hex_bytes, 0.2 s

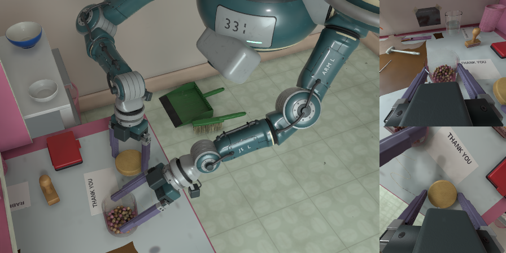R -138 842 665, -7 99 -11, -87 0 50, 80. L -139 818 498, -81 50 -30, -35 0 94, 73. Camera 869, 1 73 68, 100 -2 0

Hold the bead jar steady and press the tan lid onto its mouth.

8017FF7F6800800800800800800800800800800350
